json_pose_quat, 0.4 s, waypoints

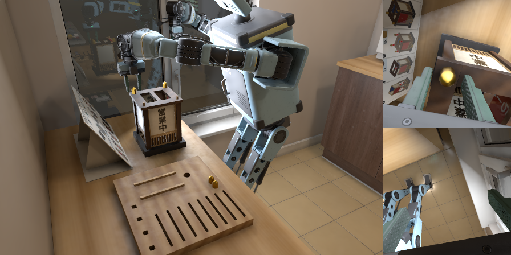R 259 -399 346, 0 0 -100, 0 -100 0, 110. L 549 -74 267, 0 0 -100, -99 -14 0, 42. Base. Camera 673 1187 757, -26 -83 -49, -95 31 -1
{"right": {"position": [0.259, -0.399, 0.346], "rotation": [0.001, -1.000, 0.000, 0.001], "gripper": 0.110}, "left": {"position": [0.549, -0.074, 0.267], "rotation": [0.001, -0.756, 0.655, 0.001], "gripper": 0.042}, "base": [0.000, 0.000, 0.000]}

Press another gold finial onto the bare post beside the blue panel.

{"right": {"position": [0.258, -0.399, 0.346]}, "left": {"position": [0.529, -0.029, 0.333]}}
